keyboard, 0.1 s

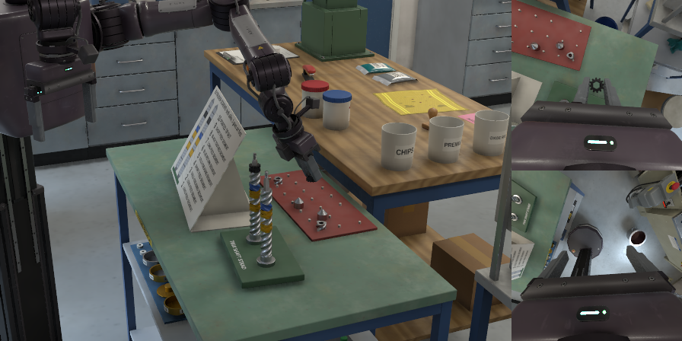R -342 456 1252, 0 100 0, -58 0 -82, 110. L 132 700 1590, 43 88 19, 52 -7 -85, 26. Base. Camera 924, 0 40 92, 100 0 0

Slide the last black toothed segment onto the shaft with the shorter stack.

L> a14 r11 s14 i1 e4 x10
